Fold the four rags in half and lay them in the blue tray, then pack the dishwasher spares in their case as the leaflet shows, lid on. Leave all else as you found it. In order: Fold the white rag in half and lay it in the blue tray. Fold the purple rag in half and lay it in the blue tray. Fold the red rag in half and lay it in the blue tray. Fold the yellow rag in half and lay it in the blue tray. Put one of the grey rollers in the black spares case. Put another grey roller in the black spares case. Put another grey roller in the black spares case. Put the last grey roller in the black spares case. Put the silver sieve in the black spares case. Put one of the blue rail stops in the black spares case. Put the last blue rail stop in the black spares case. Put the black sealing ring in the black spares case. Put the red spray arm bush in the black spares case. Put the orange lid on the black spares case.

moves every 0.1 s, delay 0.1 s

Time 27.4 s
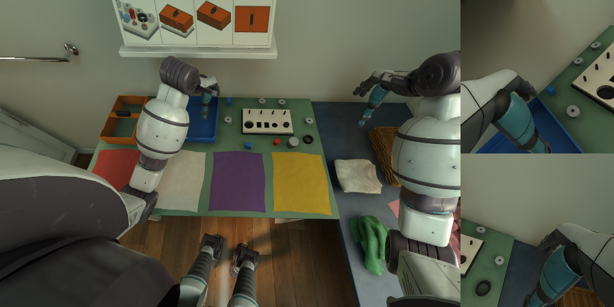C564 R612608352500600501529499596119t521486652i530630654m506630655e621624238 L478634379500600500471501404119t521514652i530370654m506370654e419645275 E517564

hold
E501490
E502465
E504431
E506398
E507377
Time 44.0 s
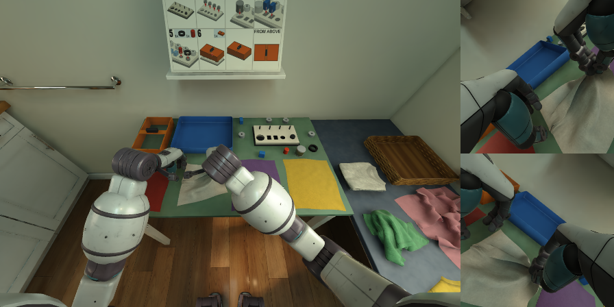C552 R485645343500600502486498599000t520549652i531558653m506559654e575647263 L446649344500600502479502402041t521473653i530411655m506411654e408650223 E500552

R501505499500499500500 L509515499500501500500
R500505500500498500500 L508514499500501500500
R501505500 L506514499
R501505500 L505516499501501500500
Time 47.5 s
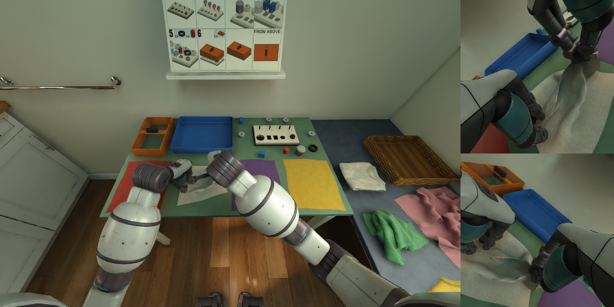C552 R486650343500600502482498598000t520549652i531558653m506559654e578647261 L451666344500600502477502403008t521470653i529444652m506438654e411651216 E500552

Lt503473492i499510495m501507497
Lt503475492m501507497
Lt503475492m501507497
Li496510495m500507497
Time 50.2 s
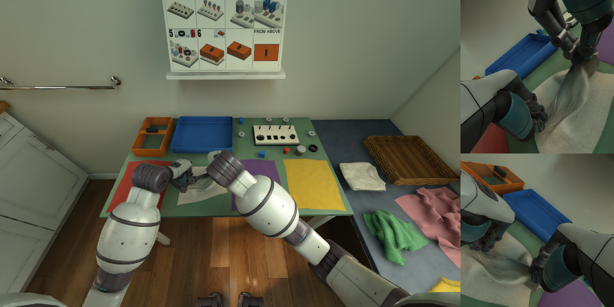C552 R486650343500600502482498598000t520549652i531558653m506559654e579647260 L451665344501600502477502403000t521455652i534447652m505441654e411651216 E500552

R500498500 L498487500
R501497500 L498485500
R500496500500499500500 L497484501
R500495501 L496483500
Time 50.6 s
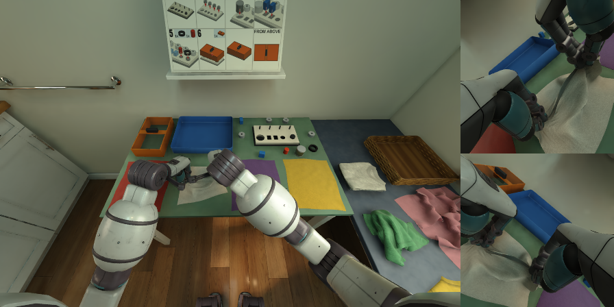C552 R486649343500600502481498598000t520549652i531558653m506559654e579647261 L450659344500600502477502403000t521453651i534446652m505441654e409651218 E500552

R500494501500499500500 L496482500e498500510
R500493501 L496483501e498499511
R499492500 L496483501e498499511
R499490502500499500500 L495482502
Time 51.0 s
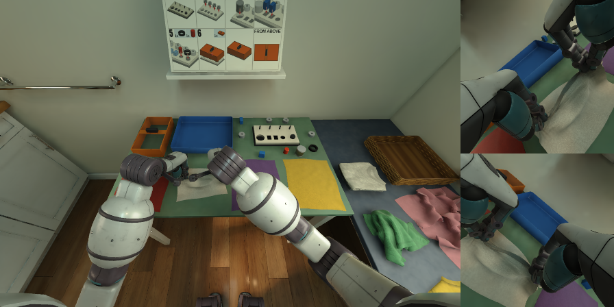C552 R486646344500600502480498598000t520549652i531558653m506559654e578646263 L448652344500600502477502403000t521453651i534446652m505441654e408650222 E500552

R499490502 L496483502
R499489503 L497483503
R499488503 L497483502
R499487503e497496511 L498482503
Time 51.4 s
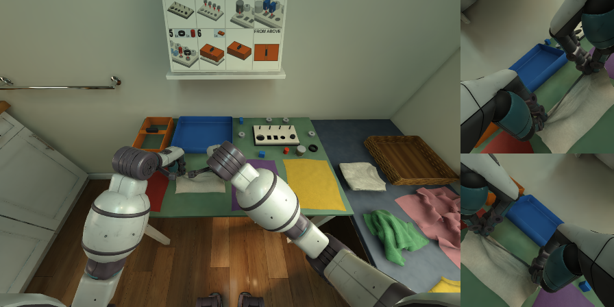C552 R486642344500600502479498598000t520549652i531558653m506559654e577646266 L446644345500600502477502403000t521453651i534446652m505441654e407649227 E500552

R499486504 L498482503499499500500
R499486504 L498483503
R499486504 L498483503
R499488503 L499485503
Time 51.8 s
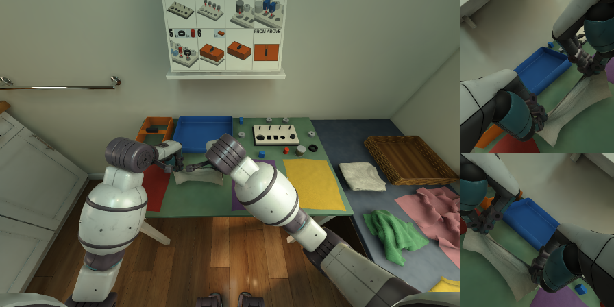C552 R485636346500600502479498598000t520549652i531558653m506559654e575644270 L446637346501600502478502402000t521453651i534446652m505441654e406649233 E500552

R500490503 L499487503
R500492503 L499491502
R500494502 L499493502
L500496501
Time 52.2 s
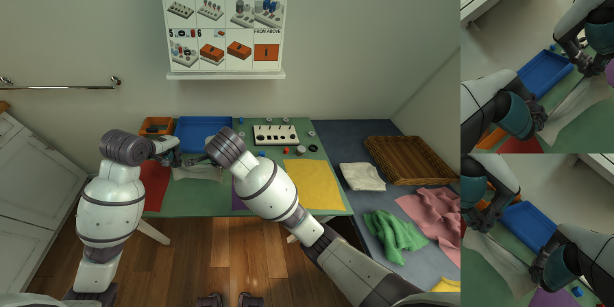C552 R485632347500600502479498598000t520549652i531558653m506559654e573643273 L445632347500600502478502402000t521453651i534446652m505441654e405648237 E500552

hold
hold
hold
hold
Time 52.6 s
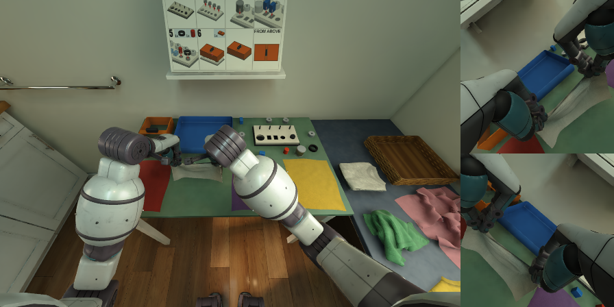C552 R485632347500600502479498598000t520549652i531558653m506559654e573643273 L445631347500600502478502402000t521453651i534446652m505441654e405648238 E500552

R500500500
hold
hold
hold
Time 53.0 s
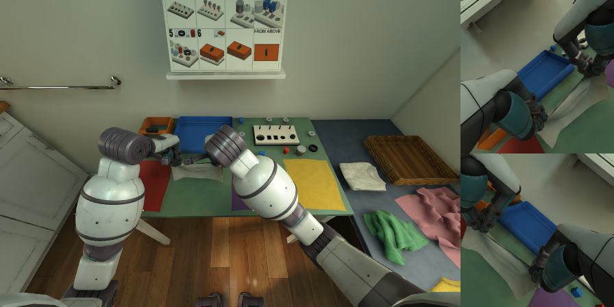C552 R485632347500600502479498598000t520549652i531558653m506559654e573643273 L445632347500600502478502402000t521453651i534446652m505441654e405648238 E500552

hold
hold
R500498503 L500499502
R500497505 L500497505500499500500
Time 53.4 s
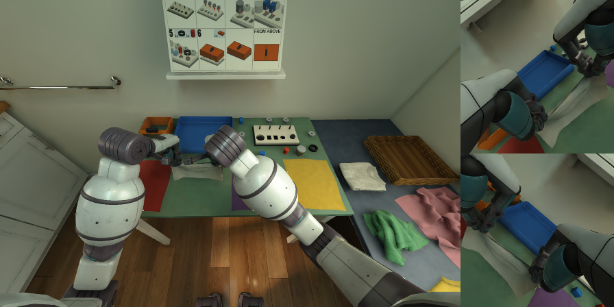C552 R485632347500600502479498598000t520549652i531558653m506559654e573643273 L445632347500600502478502402000t521453651i534446652m505441654e405648238 E500552

R500495509 L500495509
R500494512 L500494512
R500492516499500500500e499492514 L500492516
R501492518e506487521 L500492519
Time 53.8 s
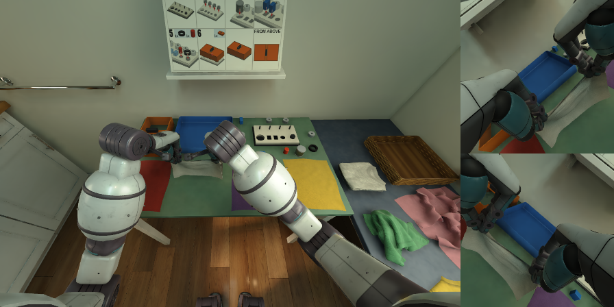C552 R485629351500600502479498598000t520549652i531558653m506559654e572641277 L445629351500600501479502402000t521453651i534446652m505441654e406647244 E500552

R501490522e511482527 L500490522
R501490525e507483526 L501491524499499500500
R501489527 L501489526
R501492527 L500491527
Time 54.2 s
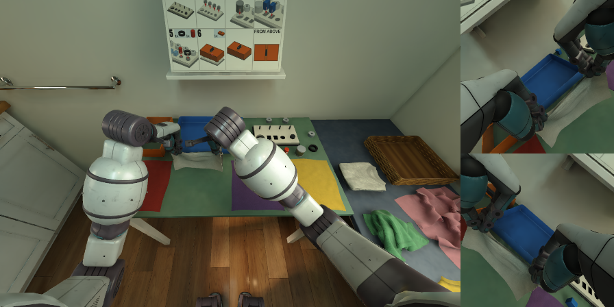C552 R485625361500600501479499598000t520549652i531558653m506559654e574634287 L445625360501600501480501402000t521453651i534446652m505441654e407644255 E500552

R500492527 L500492527500500501500
R500493527500500500500 L500493527
R500495527e504484520 L500495528
R501497528e512479523 L500497528
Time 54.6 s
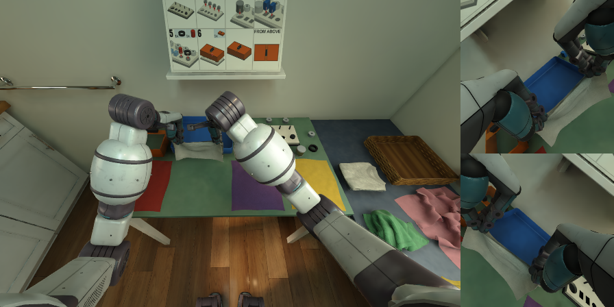C552 R485622372500600500478500598000t520549652i531558653m506559654e572630294 L446622371500600500479500402000t521453651i534446652m505441654e408640266 E500552

R502498529e509482519 L501499528
R502501528500500501500e501488513 L501501528
R501504527 L500503527
R500505527 L499505527
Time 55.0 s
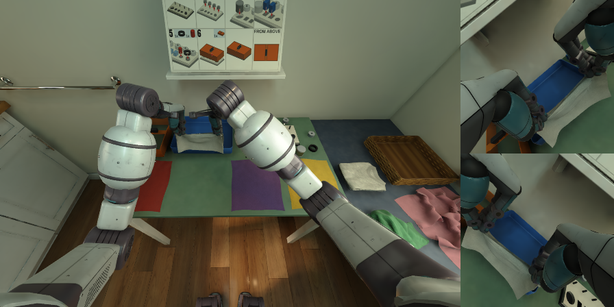C552 R485622383500600500478500598000t520549652i531558653m506559654e574624301 L446622383500600500480500402000t521453651i534446652m505441654e410637274 E500552

R500509526 L500509526
R501512525 L500513524
R501517521 L500517521e508501504
R501521518 L500521518
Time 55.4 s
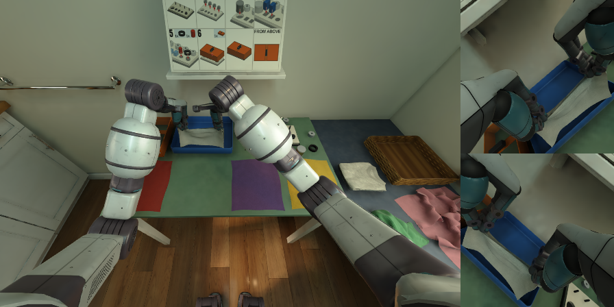C552 R485626394500600499478501598000t520549652i531558653m506559654e572622303 L446626393500600499480499402000t521453651i534446652m505441654e413635279 E500552

R500524515 L500524515
R500524515 L499523515
R500523516 L499523516
R501523518 L500522517
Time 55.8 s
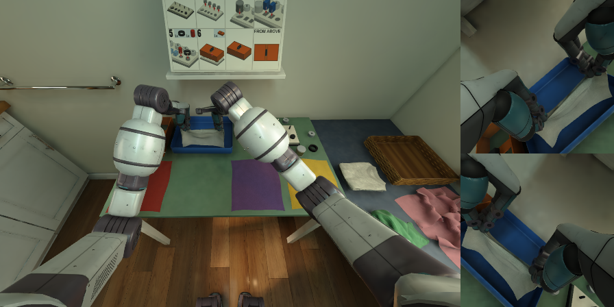C552 R485635400500600500478500598000t520549652i531558653m506559654e571623303 L446635400500600500480500402000t521453651i534446652m505441654e415636279 E500552

R501521519 L500521518
R501521520 L500520519
R500520520 L500520520
R500520520e496496504 L499520520
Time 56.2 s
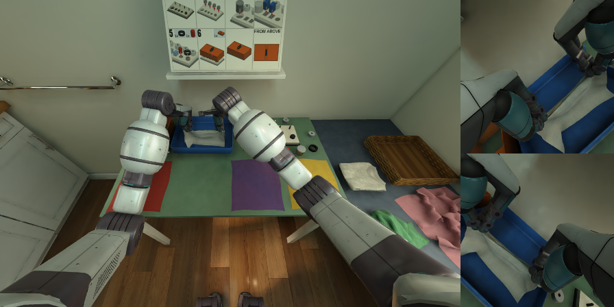C552 R485644409500600500478500598000t520549652i531558653m506559654e568622304 L446644408500600500479500402000t521453651i534446652m505441654e417635282 E500552

R500520520 L499520520
R501520520 L499520520
R501520520 L500520520
R500519520 L500518521
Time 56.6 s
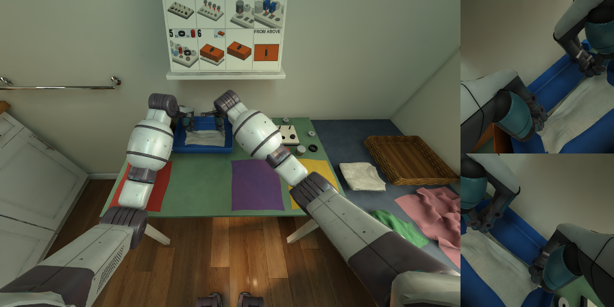C552 R485652417500600499478501598000t520549652i531558653m506559654e565620306 L445652416500600500480499402000t521453651i534446652m505441654e419633286 E500552

R500517519 L500517520
R500516517 L499515518
R501513516 L499512515
R500511514 L500511513
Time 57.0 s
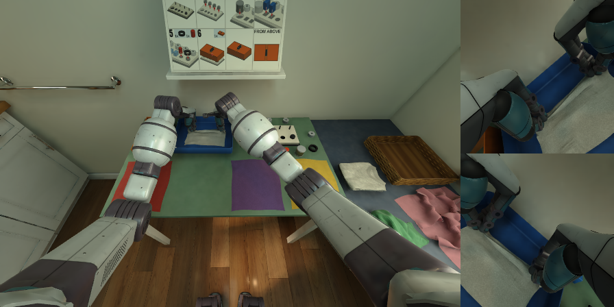C552 R485659425500600499478501598000t520549652i531558653m506559654e561618309 L445659424500600500479500402000t521453651i534446652m505441654e421630290 E500552

R500510511 L500509511
R500508509 L500507510
R501506507 L500505507500499500500
R500504505 L500504505
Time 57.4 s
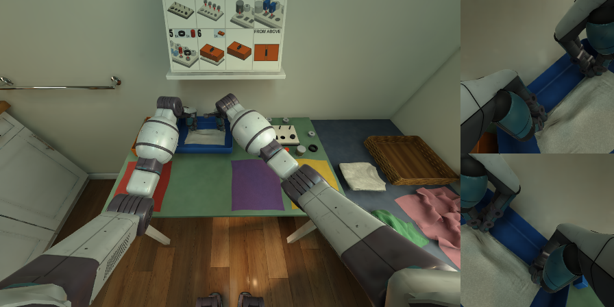C552 R485662429500600500478500598000t520549652i531558653m506559654e558616310 L445662429500600500480500402000t521453651i534446652m505441654e423629293 E500552

R500502503
hold
L500501500
hold
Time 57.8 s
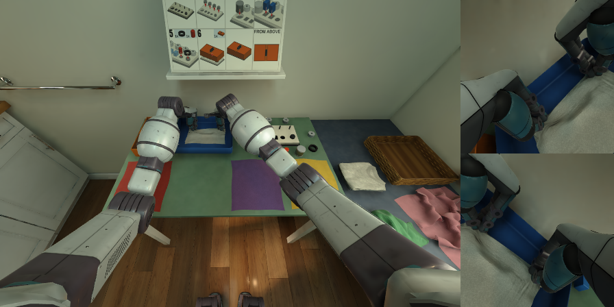C552 R485663430500600500478500598000t520549652i531558653m506559654e558616311 L445663430500600500480500402000t521453651i534446652m505441654e423628294 E500552

Rt504522492m501494496 Lt502483494i494508496m501507496
Rt503512495i499496498m500502498 L500501501t502491497i495501499m501499498
R500500502t502494500i500512501m500511499 L499501502t501506501i498486502m500484501
R501500503t501481502i501525501m500524501 L499500503t502517502i501476502m501479501
R500499503t502480503i500526501m500521502 Lt502519503i501472501m500484500
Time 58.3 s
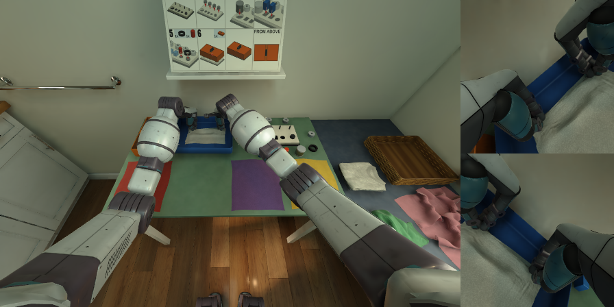C552 R485663431500600500478500598000t520547651i531564654m506566653e558616311 L445663430500600500480500402001t520455651i530437654m506431654e423628294 E500552

R500499502t501487501i499517500m500515501 L501499502t500512501i499481500m500487500
L501499502t500504500i499492500m500493500
R500500502 L500499502i499499500
R500500502m500502501 L500500502
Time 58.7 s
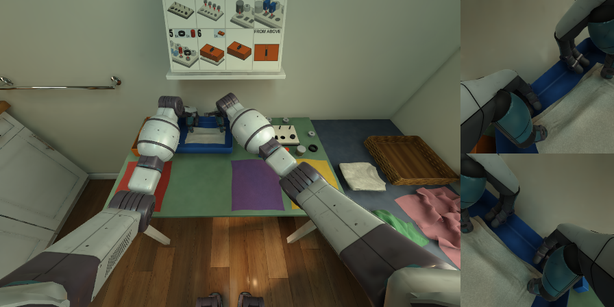C552 R485662431500600500478500598035t522530653i530586654m506585654e557615312 L446662431500600500480500402036t521470653i530413655m506414654e424627295 E500552

R500500503m500502501 L500500502
Rm500502500 L500500502
R500500502m500502500 L500500502
R500499502 L500499502
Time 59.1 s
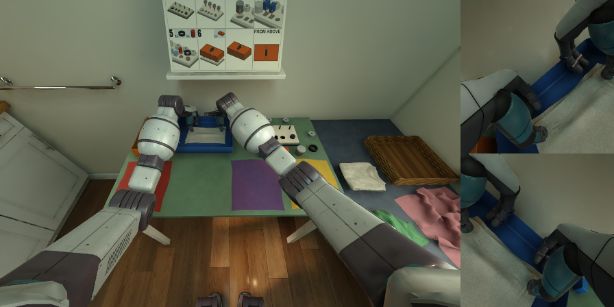C552 R485662432500600500478500598035t522530653i530586654m506586654e557615312 L445662432500600500480500402036t521471653i529414654m506414654e424627296 E500552

R500495501 L500495500
R501491499 L500491498
R501486495 L499486495
R501482491m500499500 L499482491
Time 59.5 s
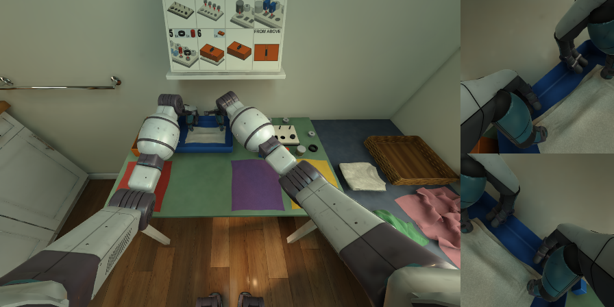C552 R485660432500600500478500598036t522530653i530586654m506587655e558615312 L445660432500600500480500402036t521471653i529414654m506414654e423627295 E500552

R500479485 L499479485
R501478479500501500500e515505495 L499478479
R502481474 L499480474500499500500
R502483471499501500500 L499483472
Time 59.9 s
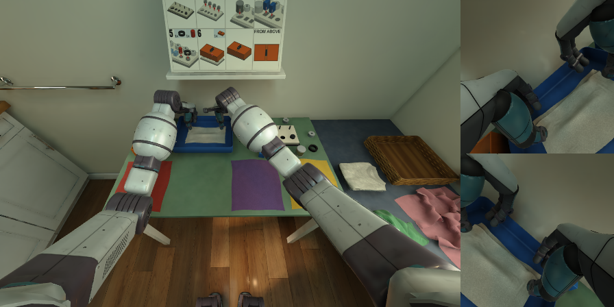C552 R486651425500600501479499598036t522530653i530586654m506586655e564617309 L445651425500600500480500402036t521471653i529414654m506414654e420630291 E500552

R501487469499501500500 L499487470499499500500
R501488469 L498488469
R501490469499501499500 L499489469499499500500
R501490469 L499490469
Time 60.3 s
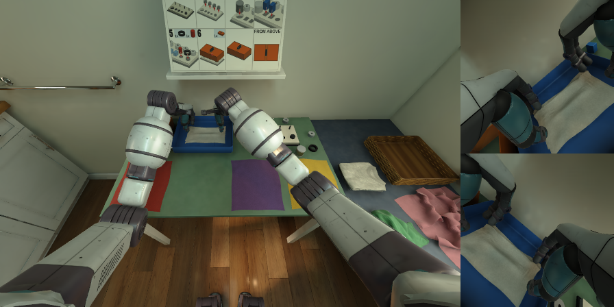C552 R486646413499600501480499598036t522530653i530586654m506586655e569622304 L445646412500600501482501402036t521471653i529414654m506414654e417635282 E500552

R500491473499501500500 L499492472499499500500
R501493477 L499493477
R501496483 L499496483
R501498488 L500497489
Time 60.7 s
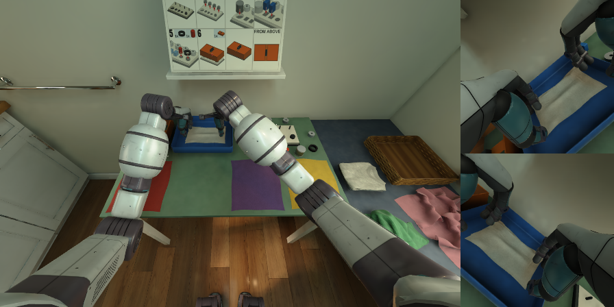C552 R487642402499600501481499598036t522530653i530586654m506586655e572625300 L444642402500600501483501401036t521471653i529414654m506414654e414638276 E500552

R500499494 L500499494
hold
hold
hold
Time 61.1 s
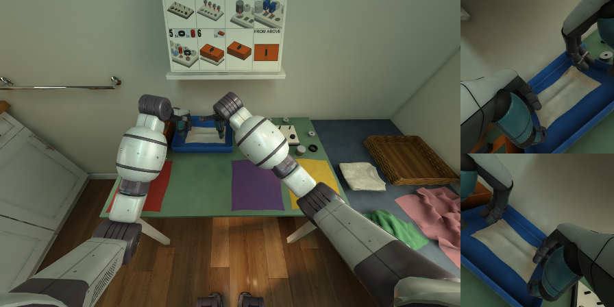C552 R487642400500600500481499598036t522530653i530586654m506586655e572626299 L444642399500600500483500401036t521471653i529414654m506414654e414638275 E500552

R503499495t500496500i500504500m500504500 L503500495t500503500i500496500m500497500
R507499489t500493500i500507500m500507500e510502495 L507499488t500507500i500493500m500493500
R512499481e516504490 L513499480
R516498475e520507486 L517498475
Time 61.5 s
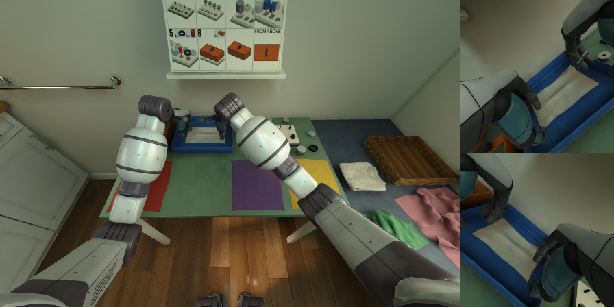C552 R489642397500600500481500598046t521525653i530591654m506591655e576627297 L446641396500600500483500401046t521475653i529409654m506409655e415640272 E500552

R522498468e525509480 L522498468
R526498463e528510476 L525498464
R528498462e531508474 L528498462
R529499462 L530499462
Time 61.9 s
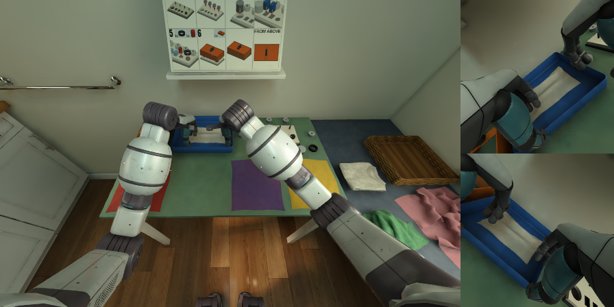C552 R498641383499600501482499598050t521523653i530593654m506593655e587631287 L455641383500600501483501401050t521477653i529407654m506407655e418645263 E500552

R531499463 L531499463499499500500
R532499464 L532499465
R534500466499501499500 L534500466
R535501468 L535500468e500504489
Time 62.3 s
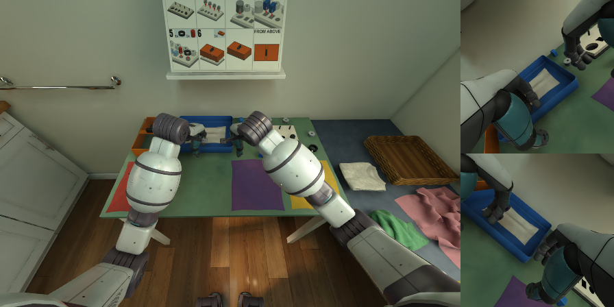C552 R511640368499600501482499598050t521523653i530593654m506593655e601633275 L468640368500600501484501401050t521477653i529407654m506407655e423649255 E500552

R537502470 L537501470e499502492
R538502473 L538502473e508504493
R540504475 L541504475e509503497
R542506477499501500500 L542505478e503501501
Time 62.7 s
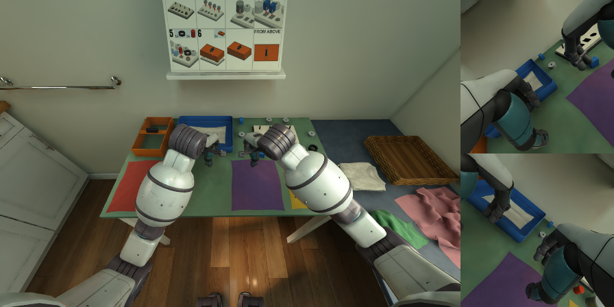C552 R526641357500600501482499598050t521523653i530593654m506593655e617631262 L484641356500600500484500401050t521477653i529407654m506407655e425650252 E500552

R542510480 L541509480500499500500e504501500
R539515481 L539516480500499499500e499500501
R533522483 L534522483e498501497
R526525487500500500500 L526524487e502503491
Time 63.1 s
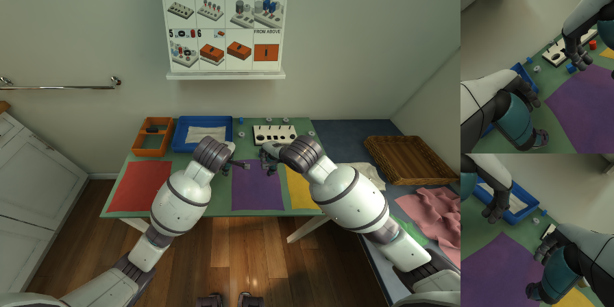C552 R542646348500600501483499599050t521523653i530593654m506593655e631625246 L500646348499600501485501401050t521477653i529407654m506407655e425650252 E500552

R518527491 L518527491e505505485
R512527494 L512527493501500499500e501505484
R507523497501501500500 L507523497
R503520498 L503520498
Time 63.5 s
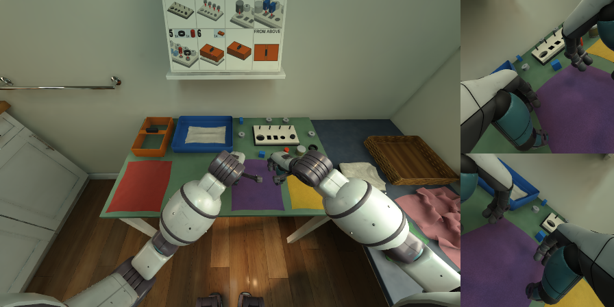C552 R550656345500600501483499599050t521523653i530593654m506593655e635623237 L507656344500600501485501401050t521477653i529407654m506407655e426652246 E500552

R501515499 L501515500
R500511499 L500511500
R500506500 L500506500
hold
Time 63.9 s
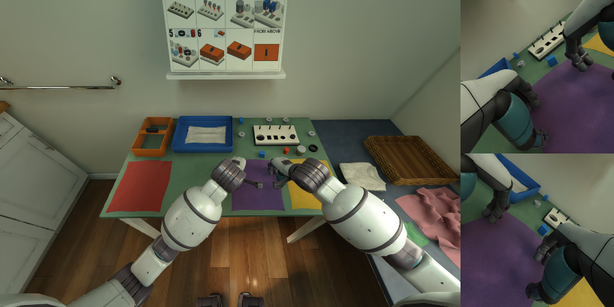C552 R550662344500600501484499599050t521523653i530593654m506593655e635624235 L508662344500600501485502401050t521477653i529407654m506407655e425652244 E500552

hold
hold
R500503500 L500503500
R500506501 L500506501
R500508501 L500508501
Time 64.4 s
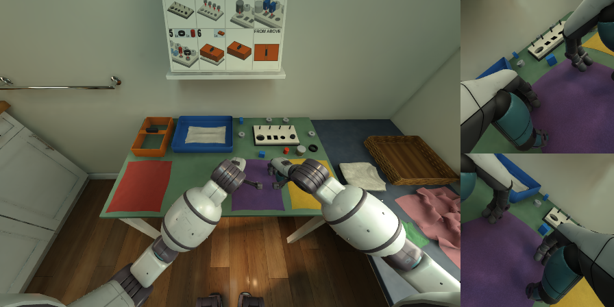C552 R550663344500600502484498599050t521523653i530593654m506593655e634624235 L508663344500600501485502401050t521477653i529407654m506407655e425652244 E500552

R500507501 L500507501
R500505501 L500506501
R500504500 L500504500
L500502500
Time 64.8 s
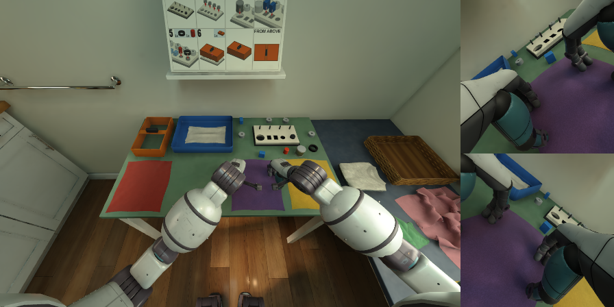C552 R550665345500600501484499599050t521523653i530593654m506593655e634625234 L508666345500600502485502401050t521477653i529407654m506407654e425652243 E500552

hold
hold
Rt500502500i500499500m500498500 L500502499t500498500i500501500m500502500
R500502498t500506500i500496500m500495500 L500502498t500494500i500505500m500505500
R500502497t500509500i500493500m500491500 L500502497t500491500i500508500m500509500
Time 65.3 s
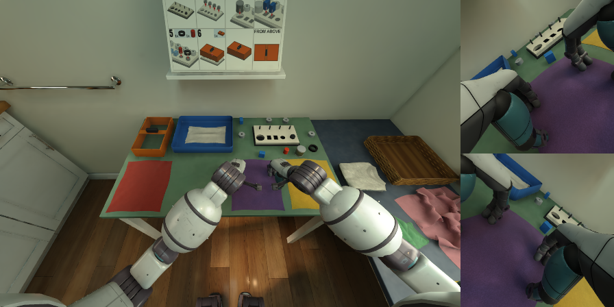C552 R550665345500600501484499599049t521523653i530592654m506593655e634625234 L508666344500600502485502401049t521476653i529408654m506407655e425652243 E500552

R500502497t500511500i500490500m500489500 L500502497t500489500i500510500m500511500
R500503497t500506500i500495500m500495500 L500502498t501495499i500502499m500501499
R500503498t501498500i500496501m500496500 L500502499t502484497i500509498m500504499
R500503498t501504499i500499500m500498499 L500502499t503475493i500514496m500507497
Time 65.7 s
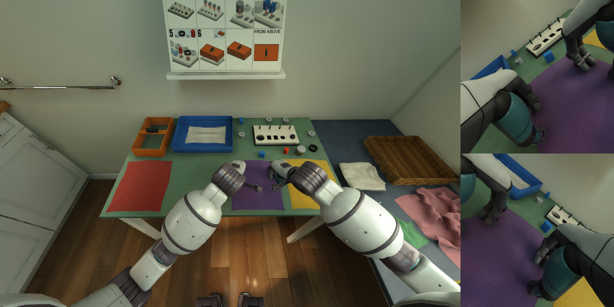C552 R550665344500600501484499599033t520530653i530584654m506583655e634625234 L508666343500600501485501401034t520470653i529416654m506415654e425653242 E500552

R500503498t502514497i500493498m500495498 L500502498t503475493i500515496m500509497
R500503497t503523494i499487496m500493497 L500501497
R500502497t503523494i499487496m500493498 L500500497t500497500i500503500m500503500
Rt501511497i500491498 Lt498519506i500489504m500495503
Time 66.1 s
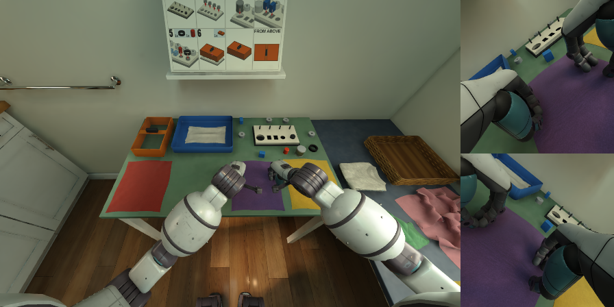C552 R550666342500600501484499599008t523547649i529575652m506576652e634625232 L508666342500600501485502401000t523446647i530430650m506423651e425653240 E500552

Rt498485505i501509503m500506502 Lm500496503
Rm500507503 Lm500496502
Lt499507502m500498502
Rt499492502 Lt499506502i500498501
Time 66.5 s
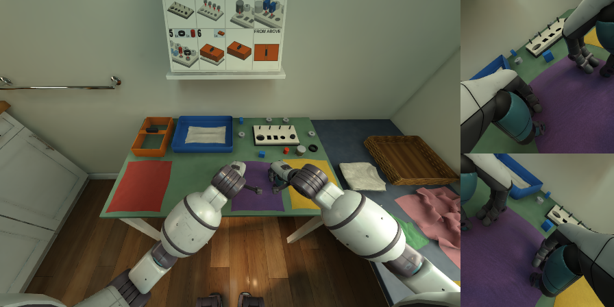C552 R550666342500600502484498599017t522541652i530578654m506579654e635624232 L508666342501600502485502401020t522461652i530421654m506420654e425653241 E500552

R500500500t499493501i500503501 L500500500t499507502m500498501
Rm500502501 Li501498501
Rt499494501m500501500 Lt499507501
hold
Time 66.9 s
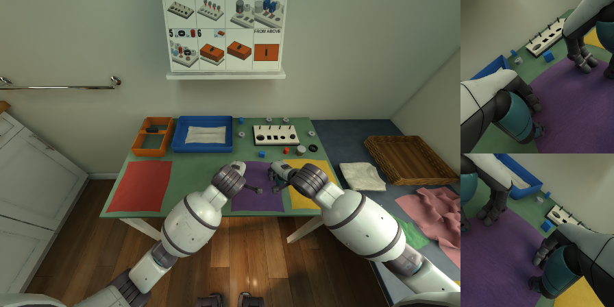C552 R550665342500600502484498599025t521535653i530581655m506581654e635624232 L508666342501600502485502401025t521464653i530419655m506419655e425653241 E500552

Rt500496501 Lt500506501
Ri500499500 Li499500500
Lt499506501
Rt500493501i500503500m500503500 L500501500t499508500i500498499m500497500
R500500500500501500500t500489501i500507500m500507500 L500500501500501500500t499512500i500495499m500493500
R500499499t500484500i500510500m500509500 L500499501500502500500t499516500i500492500m500488500
